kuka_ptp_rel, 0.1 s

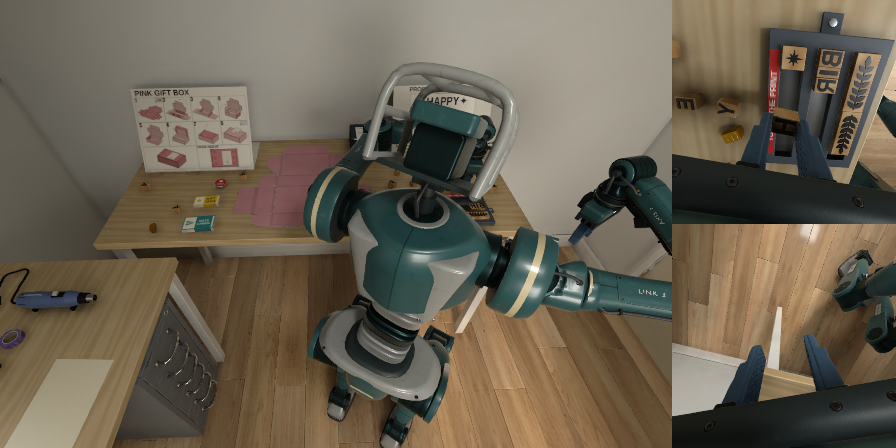R joints 120 82 -101 121 -76 104 -19, 341 -359 147, 1 0 -100, -86 50 0, 42. L joints 92 4 -86 72 -89 95 0, 491 -35 80, -1 1 -100, -93 -38 1, 25. Torso joints 272. Base. Camera -465 -77 801, 60 33 -72, 47 -88 -1

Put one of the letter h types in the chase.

R: PTP_REL {A1 -0.01, A2 -0.09, A3 0.00, A4 -0.01, A5 0.01, A6 -0.01, A7 0.07}
L: PTP_REL {A1 -0.70, A2 -1.41, A3 -0.45, A4 -2.03, A5 -0.54, A6 -0.77, A7 1.11}
L: GRIP(19.0)
